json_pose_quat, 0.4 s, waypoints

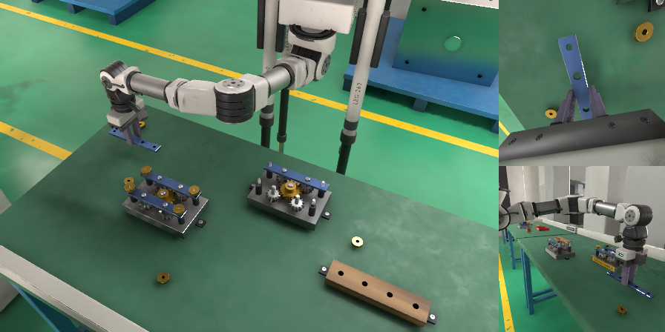R 526 -468 53, 0 0 -100, 99 -17 0, 26. Base. Camera 1276 162 887, -65 -22 -73, -31 95 -1
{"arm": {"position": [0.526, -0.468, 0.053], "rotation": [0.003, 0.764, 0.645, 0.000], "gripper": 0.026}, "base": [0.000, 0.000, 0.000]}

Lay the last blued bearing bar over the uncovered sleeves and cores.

{"arm": {"position": [0.550, -0.322, 0.088], "rotation": [0.001, 0.764, 0.645, 0.000], "gripper": 0.018}}
